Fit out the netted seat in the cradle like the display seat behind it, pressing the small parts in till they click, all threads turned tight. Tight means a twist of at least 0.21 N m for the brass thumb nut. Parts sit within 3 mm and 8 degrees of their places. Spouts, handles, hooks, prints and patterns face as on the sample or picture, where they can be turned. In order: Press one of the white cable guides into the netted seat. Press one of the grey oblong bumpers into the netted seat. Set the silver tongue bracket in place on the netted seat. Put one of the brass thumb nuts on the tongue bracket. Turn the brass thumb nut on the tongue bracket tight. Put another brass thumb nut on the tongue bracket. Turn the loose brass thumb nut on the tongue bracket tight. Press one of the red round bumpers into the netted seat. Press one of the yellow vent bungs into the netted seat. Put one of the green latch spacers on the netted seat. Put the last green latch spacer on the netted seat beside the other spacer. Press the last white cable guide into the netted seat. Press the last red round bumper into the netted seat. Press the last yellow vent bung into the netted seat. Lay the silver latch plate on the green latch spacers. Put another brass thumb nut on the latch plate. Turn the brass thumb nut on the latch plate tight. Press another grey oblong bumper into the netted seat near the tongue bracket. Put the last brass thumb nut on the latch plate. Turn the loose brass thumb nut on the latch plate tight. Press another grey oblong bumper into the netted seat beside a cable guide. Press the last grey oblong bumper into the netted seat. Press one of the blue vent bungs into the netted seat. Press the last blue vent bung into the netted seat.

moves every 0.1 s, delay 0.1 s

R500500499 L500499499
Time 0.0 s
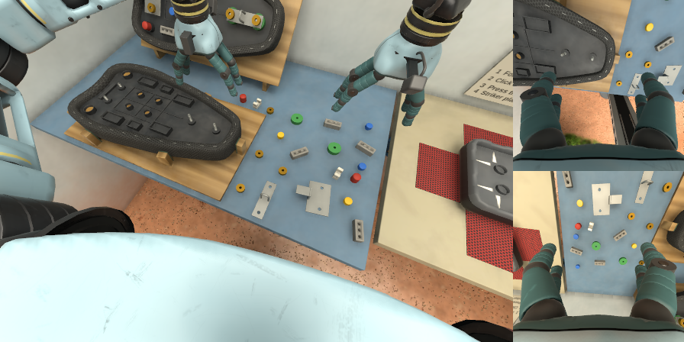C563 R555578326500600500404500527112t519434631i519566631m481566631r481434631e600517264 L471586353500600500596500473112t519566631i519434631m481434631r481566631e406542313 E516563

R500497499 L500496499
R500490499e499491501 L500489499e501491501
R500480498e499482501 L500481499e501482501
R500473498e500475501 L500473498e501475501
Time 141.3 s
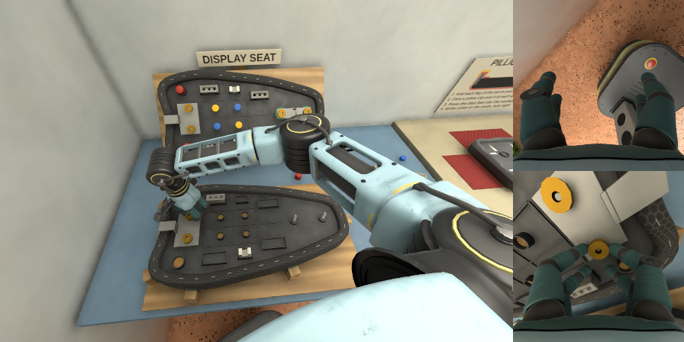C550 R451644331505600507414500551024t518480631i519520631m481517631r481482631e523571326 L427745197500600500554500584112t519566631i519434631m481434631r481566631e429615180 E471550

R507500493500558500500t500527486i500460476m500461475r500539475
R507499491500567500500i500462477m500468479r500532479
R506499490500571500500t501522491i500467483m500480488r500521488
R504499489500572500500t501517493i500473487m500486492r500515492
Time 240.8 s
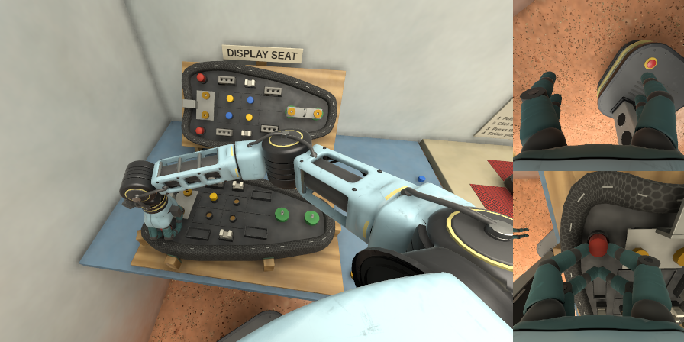C550 R437644318497600501514499599017t519483629i519516629m481504626r481495626e514576322 L427745198500600500554500584112t519566631i519434631m481434631r481566631e428615181 E471550

R502516501t500535478m500464465r500537464
hold
hold
R502511501
R502507501t500528485i500459472m500470476r500530475
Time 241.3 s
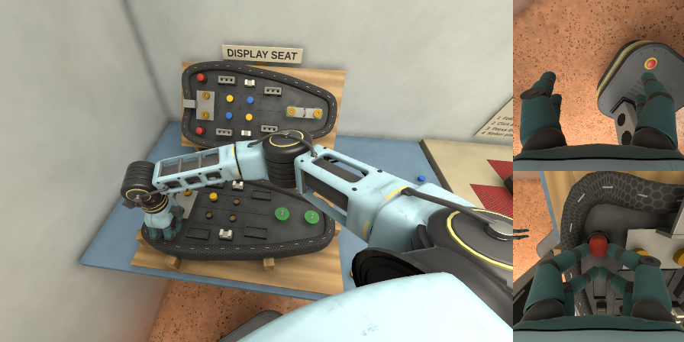C550 R437644318497600501514499599017t519484628i519516629m481504626r481495626e514576322 L426745198500600500554500584112t519566631i519434631m481434631r481566631e428615181 E471550

R502503501t500510496i500484493m500488493r500512493
R502499501t500499500i500501500m500501500r500499500
R502498501t500497500i500503500m500503500r500497500
Rt500496500i500505500m500504500r500496500
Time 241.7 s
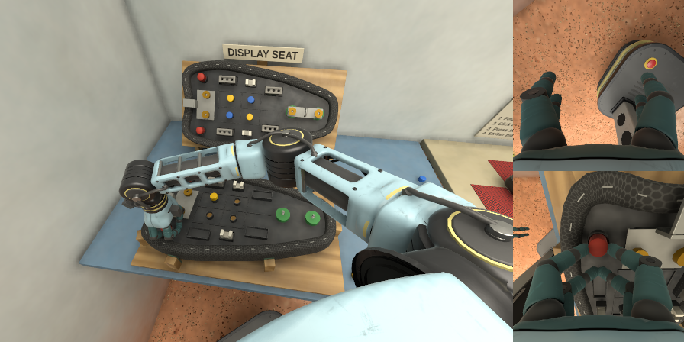C550 R438643317499600500514500599022t519481629i519519629m481507627r481493627e514575321 L427744197500600500554500584112t519566631i519434631m481434631r481566631e429615180 E471550

Rm500503500
Ri500501500
hold
R501498499t500500501i500500501m500509502r500491502
R501492499t500499501i500502501m500512503r500488503
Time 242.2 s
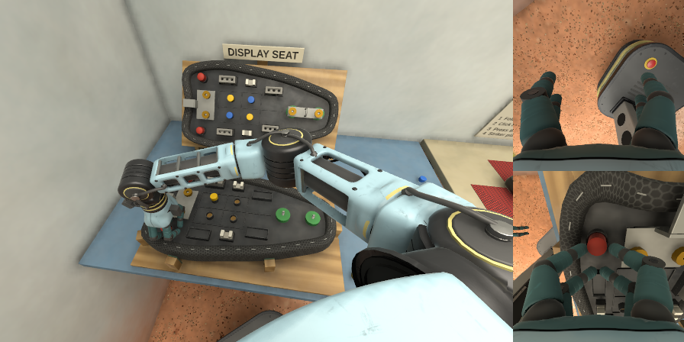C550 R439643317500600500514500599027t519478629i519521629m481510627r481490627e514575321 L427744197500600500554500584112t519566631i519434631m481434631r481566631e429615180 E471550

R503484500t500497502i500504502m500513504r500487504
R510474505500502500500i500504501m500510502r500491502
R520468510500506500500t500497501m500506502r500494502
R538473521500514500500m500504501
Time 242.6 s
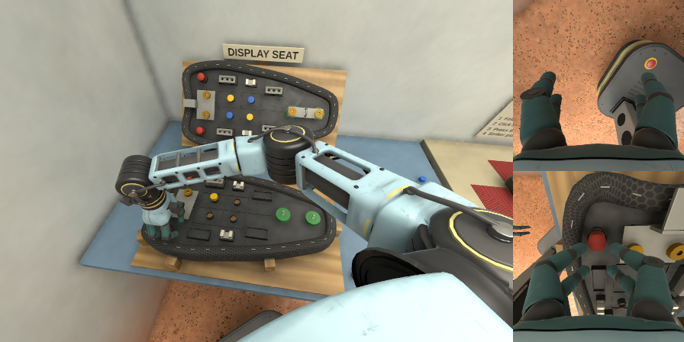C550 R440637318500600500515500599033t519475631i519524631m481523630r481477630e517572324 L427745197500600500554500584112t519566631i519434631m481434631r481566631e429615180 E471550

R554484531500522500500
R567493538500528500500r500499500
R573498541499531500500
R575500541499533499500
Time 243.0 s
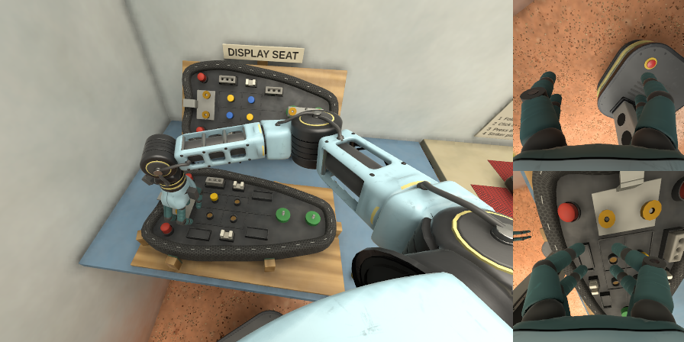C550 R456632327499600501538500592035t519474631i519525631m481525631r481475631e536570331 L427744197500600500554500584112t519566631i519434631m481434631r481566631e429615180 E471550

R576501540499533499500
R577502539500533499500
R578502538500533499500
R579503536500533499500
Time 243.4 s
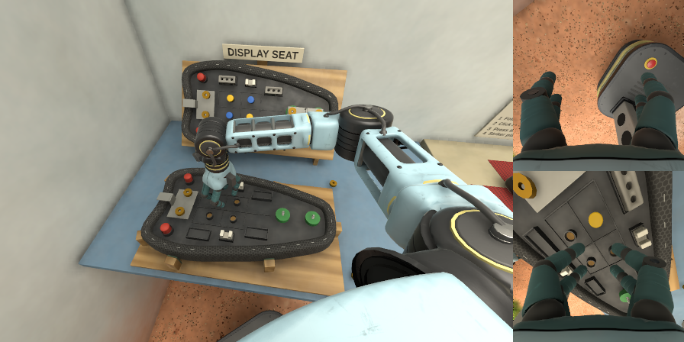C550 R480632341499600500569501572035t519474631i519525631m481526631r481474631e559569331 L427744197500600500554500584112t519566631i519434631m481434631r481566631e428615180 E471550

R580504534500533499500
R581504531500533499500
R581504529500533499500
R582504525500533499500
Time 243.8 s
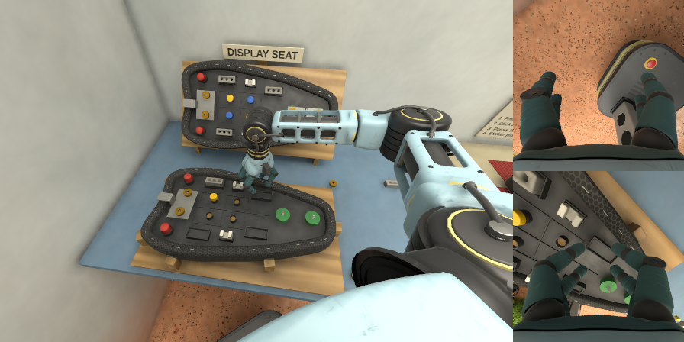C550 R506633352499600500591501542035t519474631i519525631m481526631r481474631e580566325 L427744197500600500554500584112t519566631i519434631m481434631r481566631e428615180 E471550

R582505521500533499500
R583505516500532499500
R584506512500532499500
R585506506500532499500
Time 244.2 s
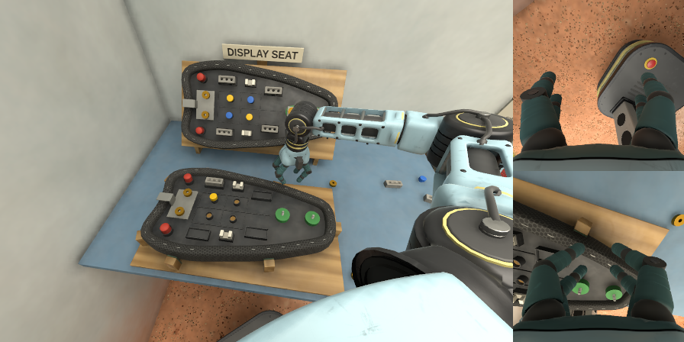C550 R533635359499600500600501506035t519474631i519525631m481526631r481474631e595562314 L427744197500600500554500584112t519566631i519434631m481434631r481566631e428615180 E471550

R585506499500533499500
R585506492500533499500
R583506486500532499500
R582507479500532499500
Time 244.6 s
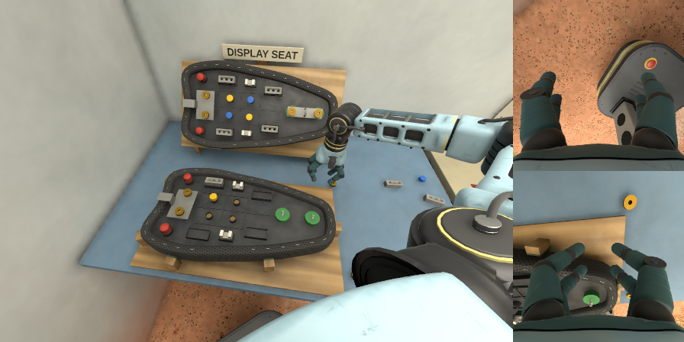C550 R560638359500600500595500470035t519474631i519525631m481526631r481474631e606556301 L427744197500600500554500584112t519566631i519434631m481434631r481566631e428615180 E471550

R580507473500532499500e523480454
R578507467500533500500e519479453
R576506462500533500500e515480454
R574507458500533500500e511479456
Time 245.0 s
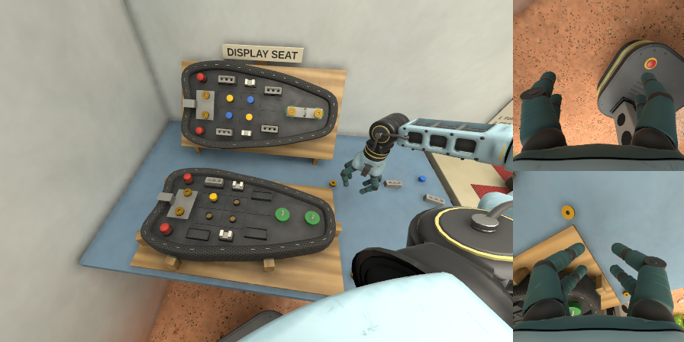C550 R586640351500600500578500437035t519474631i519525631m481526631r481474631e613549286 L427744197500600500554500584112t519566631i519434631m481434631r481566631e428615180 E471550

R571507454500532499500e508481457
R569507451500532499500e505483459
R567506449500532499500e503486461
R565506446500532499500e501488463
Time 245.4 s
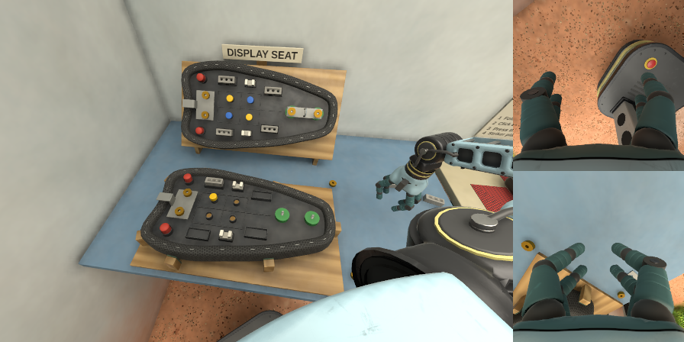C550 R610643336500600500550501413035t519474631i519525631m481526631r481474631e615543272 L427744197500600500554500584112t519566631i519434631m481434631r481566631e428615180 E471550

R564506445500533500500e500492465
R563507443499533500500e499495467
R561507443499532500500e499500471
R556507447499529499500e499503476
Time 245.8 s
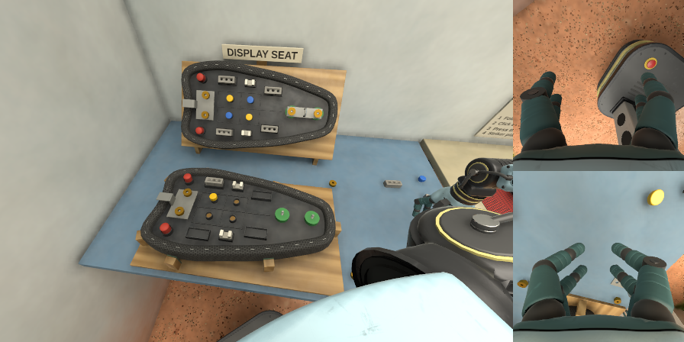C550 R628645321499600501520501402035t519474631i519525631m481526631r481474631e615541263 L427744197500600500554500584112t519566631i519434631m481434631r481566631e428615180 E471550

R548508453500526499500
R534514467500518499500
R520521480
R509522491499504499500
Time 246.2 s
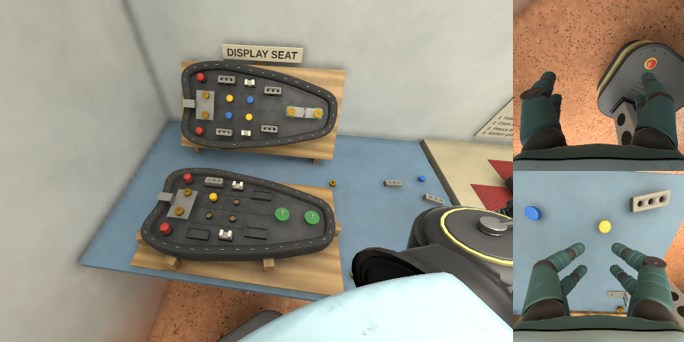C550 R646649304499600501488501401035t519474631i519526631m481526631r481474631e615544257 L426744198500600500554500584112t519566631i519434631m481434631r481566631e428615180 E471550

R503518497
R500511499
hold
hold
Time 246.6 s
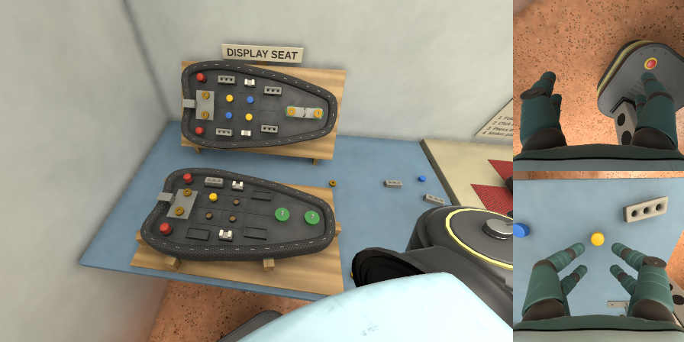C550 R648654302500600500486500401035t519474631i519526631m481526631r481474631e615546258 L426744197500600500554500584112t519566631i519434631m481434631r481566631e427615180 E471550

hold
hold
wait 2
R497499501
hold
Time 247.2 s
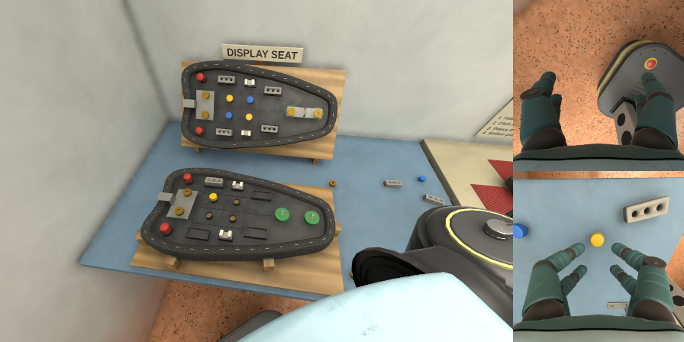C550 R647655302500600500486500401035t519474631i519526631m481526631r481474631e615546259 L426744197500600500554500584112t519566631i519434631m481434631r481566631e428615180 E471550

R497499501
hold
hold
hold
R498504500
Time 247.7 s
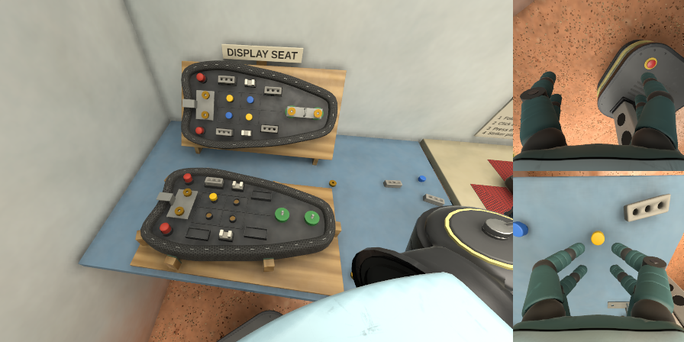C550 R647655303500600500486500401035t519474631i519526631m481526631r481474631e615546259 L426744197500600500554500584112t519566631i519434631m481434631r481566631e428615180 E471550

R498509501
R498514501
R499518501
R499520501
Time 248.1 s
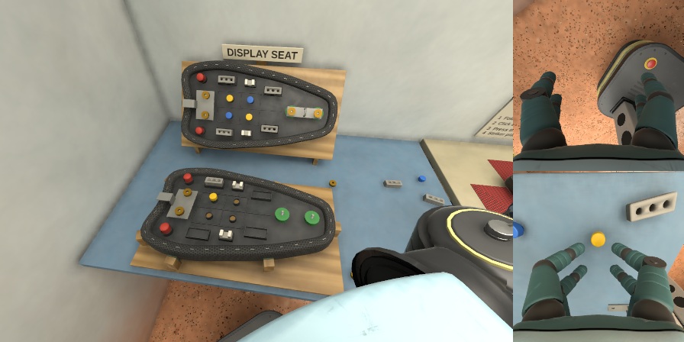C550 R647658303500600500486500401035t519474631i519526631m481526631r481474631e616547260 L427744197500600500554500584112t519566631i519434631m481434631r481566631e428615180 E471550

R499520501
R499517500e501514504
R499512500t500505500i500495500m500494500r500506500e501512502
R499507500t500504499i500495499m500494499r500506499e500507500
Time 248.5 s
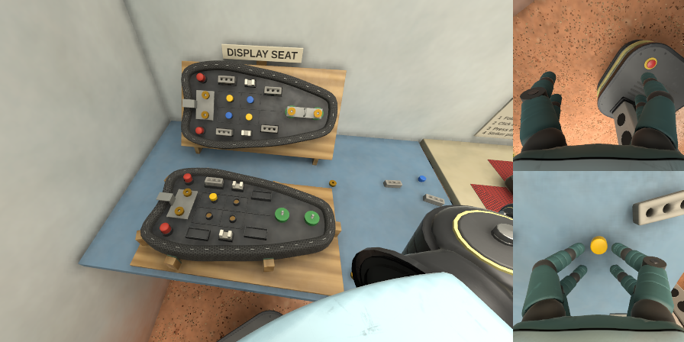C550 R647664303500600500486500401035t519474631i519525631m481525631r481474631e616552263 L426744197500600500554500584112t519566631i519434631m481434631r481566631e428615180 E471550

Rt500516495i500475491m500475491r500525491e500503501
Rt500504500i500496500m500495500r500505500
Rt500499502i500502502m500498502r500502502
Rt500509497i500486495m500491497r500509497
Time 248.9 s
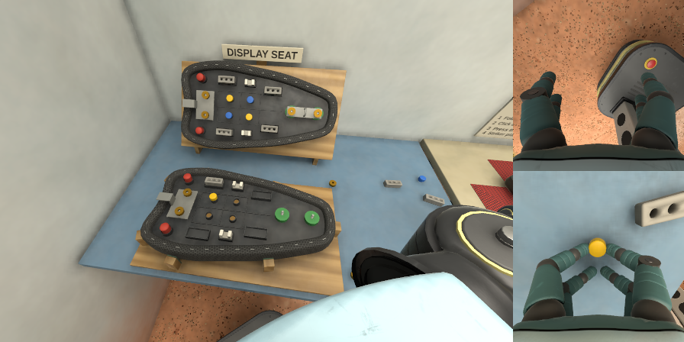C550 R647666303500600500486500401020t519481630i519517630m481511628r481489628e616554263 L426744197500600500554500584112t519566631i519434631m481434631r481566631e428615180 E471550

Rt499525488i500464478m500468479r500532479
Rt499535477i500452459m500457459r500544459
Rt500532480i500455463m500466469r500534469
Rm500466470r500534470
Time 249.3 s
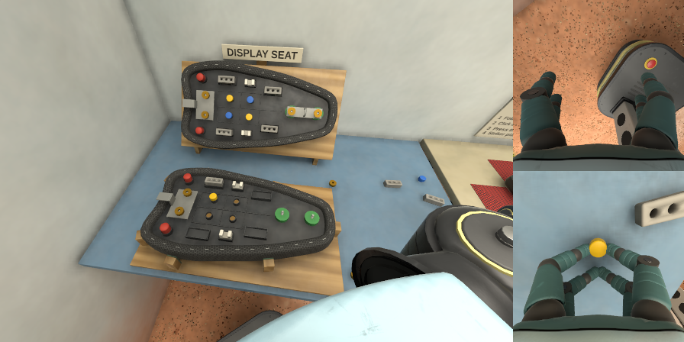C550 R647666303500600500486500401015t518484629i519516629m481504626r481495626e616554263 L426744197500600500554500584112t519566631i519434631m481434631r481566631e427615180 E471550

Rt501529484i500456467m500468474r500532474
Rt500524488i500462475m500474481r500527481
Rt500519492i500468482m500480488r500520488
Rt500514495i500475488m500487493r500513493
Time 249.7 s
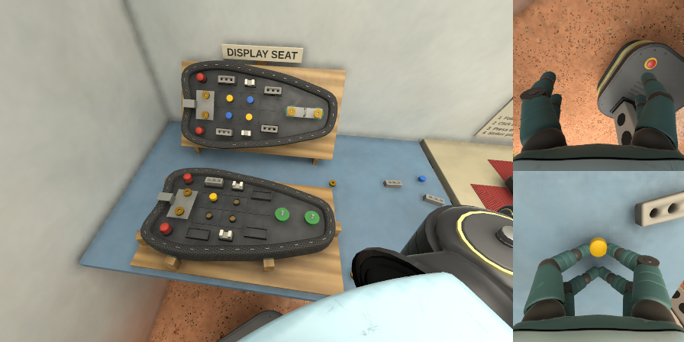C550 R647666303500600500486500401016t519484629i519516630m481505626r481495626e616554263 L426744197500600500554500584112t519566631i519434631m481434631r481566631e428615180 E471550

Rt500514495
R499495500t500514495i500476489m500487493r500513493
R499489500
R495479502500499500500t500514495i500477490m500488494r500512494
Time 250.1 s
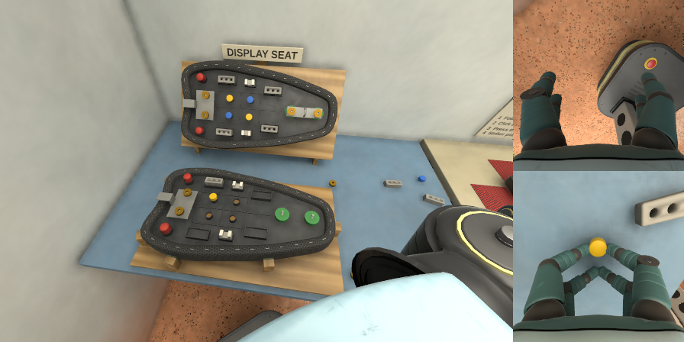C550 R647665303500600500486500401017t519483630i519516630m481505627r481495627e616553262 L426744197500600500554500584112t519566631i519434631m481434631r481566631e427615180 E471550

R488469508500496500500i500478490
R475466518500490500500t500513495m500489494r500511494
R460471530500481500500t500516494i500474487m500485492r500515492
R447478539500474500500t500519492i500470484m500481489r500519489e498484511
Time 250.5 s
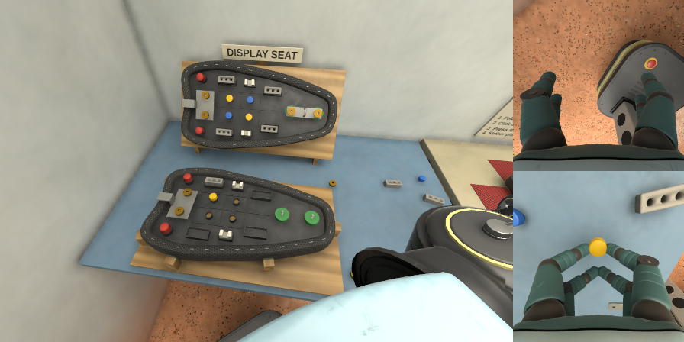C550 R640655308500600500496500400017t519483630i519516630m481505627r481494627e615545262 L426744198500600500554500584112t519566631i519434631m481434631r481566631e427615180 E471550

R439483546500469501500t500521491i500467481m500478486r500522486e499491516
R436484548500468501500t500524489i500464478m500475483r500525483e499495521
R435485548500467501500t500526487i500462474m500473480r500527480e499499525
R434485548500467500500i500461473m500472479r500528479e499505528
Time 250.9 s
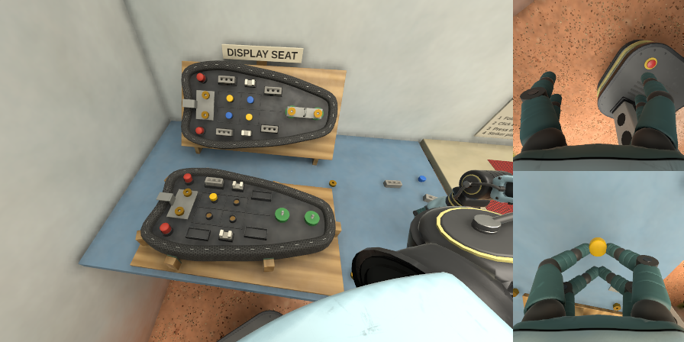C550 R623650321500600499526499403016t519483629i519515630m481505627r481495627e615542266 L427744197500600500554500584112t519566631i519434631m481434631r481566631e428615180 E471550

R434486548501467500500i500462474m500473480r500527480e499510529
R433485547501467501500t500524488i500463475m500474481r500526481
R432485544500467501500t500519491i499469482m500480487r500520487
R430485540500467501500t500515494i499474487m500486492r500515492
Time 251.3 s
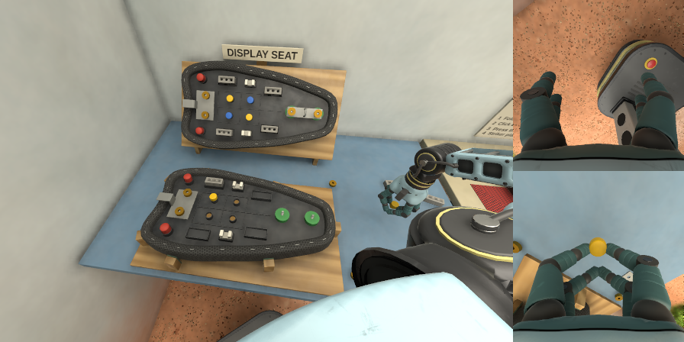C550 R599645339500600500563500423016t519483629i519515630m481505627r481495627e614546278 L427745197500600500554500584112t519566631i519434631m481434631r481566631e428615181 E471550

R428485537500467500500t500510498i499482493m500493497r500507497
R426485533501467500500t500510497i499482492
R424485528501467500500i499482492
R423485522501467501500t500512496i499481492m500491496r500509496
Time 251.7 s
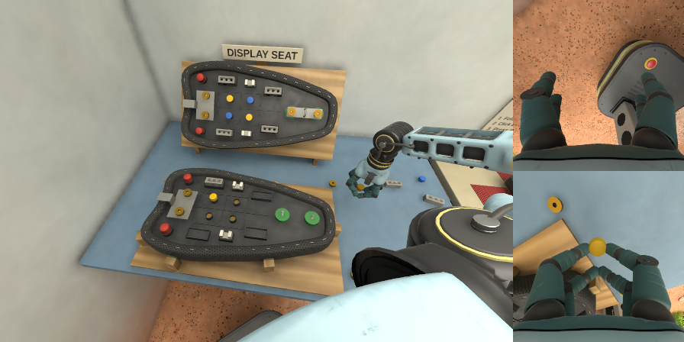C550 R576641350501600500587499451017t519482630i519516630m481506627r481494628e611551292 L427745197500600500554500584112t519566631i519434631m481434631r481566631e428615180 E471550

R421485515500467501500t500510497i499484494m500494497r500506497
R420486507500467501500t500509497i499485494m500495497r500505497
R419488499500467500500i499486495m500496498r500504498
R420490491501467500500t500508497i499486494
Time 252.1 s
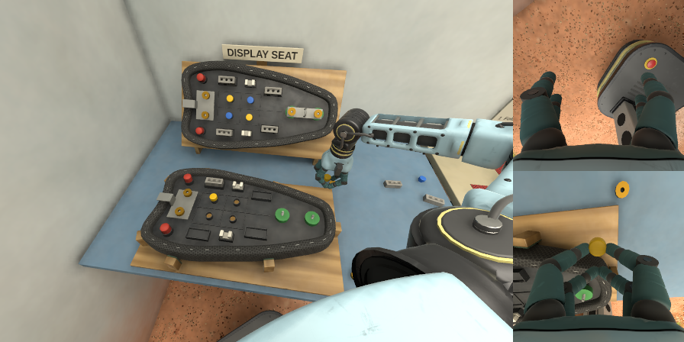C550 R550636354500600499599500487018t519482630i519516630m481506627r481494628e603558305 L427745197500600500554500584112t519566631i519434631m481434631r481566631e428615180 E471550

R421493483501467501500i499486494
R423495475500467501500i499486494m500496498e465515534
R425496468500467501500i499486494e461513533
R427497463500467500500t500511496i499482492m500491496r500509496
